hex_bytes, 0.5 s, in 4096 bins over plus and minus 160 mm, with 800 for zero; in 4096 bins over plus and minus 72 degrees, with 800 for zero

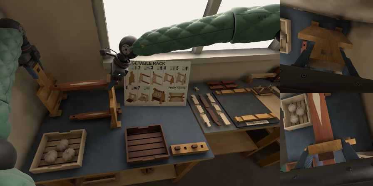R -139 431 480, -51 86 -7, -14 0 99, 60. L -514 424 546, -1 100 0, -13 0 99, 60. Camera 711, 2 72 69, 100 -2 0

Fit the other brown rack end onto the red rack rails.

79C7F57B28008328088BE56A3678217FF83E7F08C2
